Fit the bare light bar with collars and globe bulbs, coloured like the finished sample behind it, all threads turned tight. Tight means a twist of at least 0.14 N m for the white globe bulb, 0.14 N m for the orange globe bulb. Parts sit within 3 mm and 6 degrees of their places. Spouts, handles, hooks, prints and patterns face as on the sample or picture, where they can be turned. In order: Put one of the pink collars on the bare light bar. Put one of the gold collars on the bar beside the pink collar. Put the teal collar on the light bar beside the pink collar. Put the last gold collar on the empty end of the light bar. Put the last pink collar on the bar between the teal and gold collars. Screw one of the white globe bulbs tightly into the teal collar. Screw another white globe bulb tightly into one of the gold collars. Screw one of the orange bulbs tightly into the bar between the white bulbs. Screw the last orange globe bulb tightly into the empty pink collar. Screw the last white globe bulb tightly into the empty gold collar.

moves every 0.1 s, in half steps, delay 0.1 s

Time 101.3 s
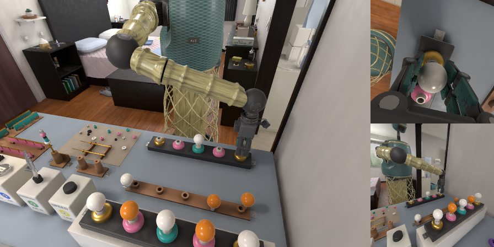C538 R559644397500600499465499406041e447550419

R502500502504602499500e494518503
R502500502504600497500
R502500502504602497500
R502500500504602497500
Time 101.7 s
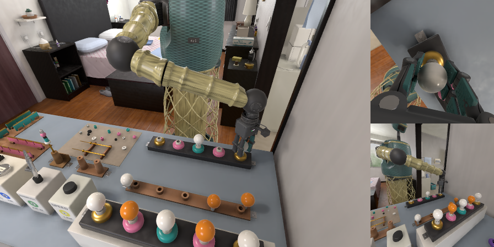C538 R559644397499600500410499456041e447552420

R502500500504600497500
R502500500502598498500e490520503
R502500500502582498500
R502500500502562498500
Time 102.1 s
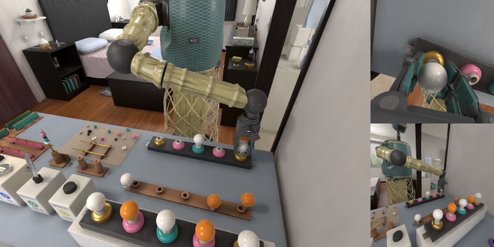C538 R559644397499600501404499528041e446554420

R502500500500534498500
hold
hold
R500500500500500500500
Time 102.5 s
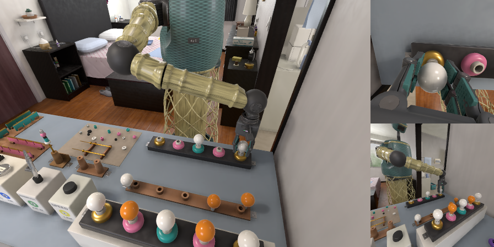C538 R559644397500600501412499548041e446555420

hold
hold
hold
R502500500500494498513
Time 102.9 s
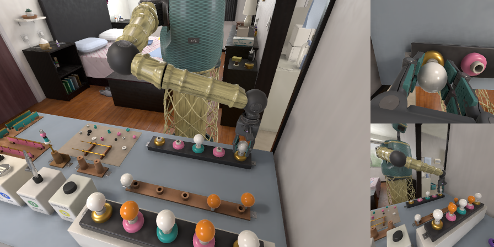C538 R559644397499600501412499548041e446555420

R502500500500484498500
R500500500500462498500
R500500500500440498500
R500500500500420498500
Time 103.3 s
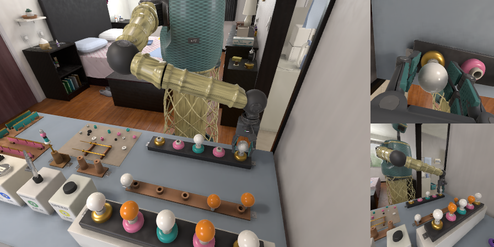C538 R559645397500600501404500529054e446555420

R500500500498406498500
R500500500498400500500e500496500
R500500502498398500500
R500500500500398500500
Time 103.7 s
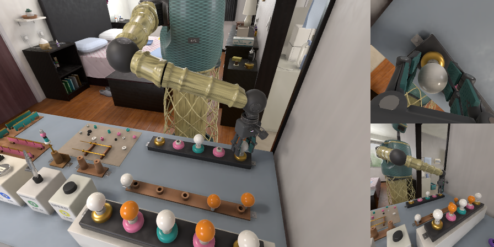C538 R559645397500600501408501460054e446553420

R500500500500400500500
R500498500500400498500
R500498502500398498500
R500500500498398498500e498498500
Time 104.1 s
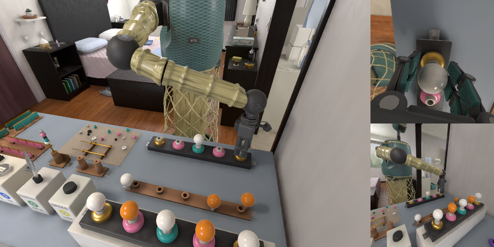C538 R559644397501600501470501405054e447550419

R500500500498398500500
R500500500500398500500
R502500500500398500500
R500500500500400498500
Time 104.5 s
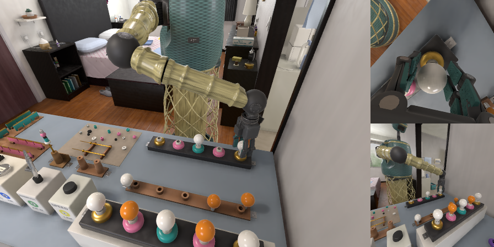C538 R559645397500600501536501407054e447549419

R500498502498400498500e498500500
R500498502498398498500
R500500500500398500500
R502500500500398500500
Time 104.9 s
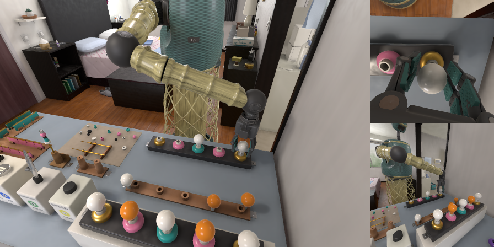C538 R559644397501600501590500457054e447548419

R502500500498400500500
R500500500498400498500e498500500
R500498500500398498500
R498500502500398500500
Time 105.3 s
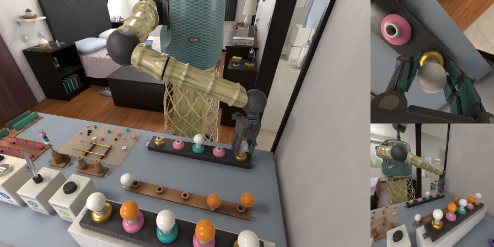C538 R559645397501600501592499540054e448546419

R500500500498402500500
R502500502498418500500
R500500500500438500500e496504501
R500500500500466500500
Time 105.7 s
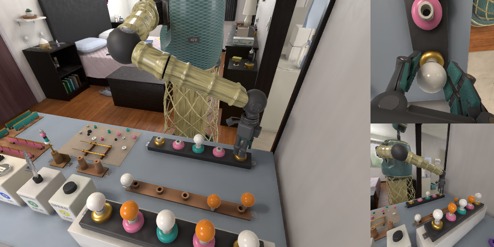C538 R560644397500600501556499583054e449545419

hold
hold
hold
R500500500500506500483
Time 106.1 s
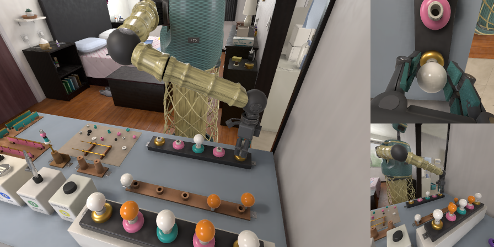C538 R559645397500600501548499588054e449546419

R498500500500516500500
R500500500500538500500
R500500502500560500500
R500500502502580500500
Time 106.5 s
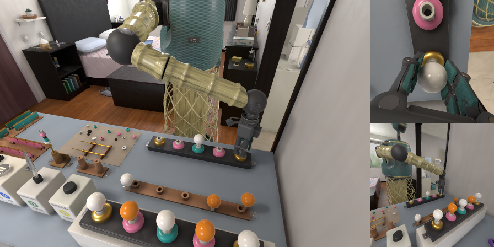C538 R559645397500600500569499572041e449545419

R500500502502594500495
R500500502502600500500
R500500502502602500500e496510501
R500500502502602500500
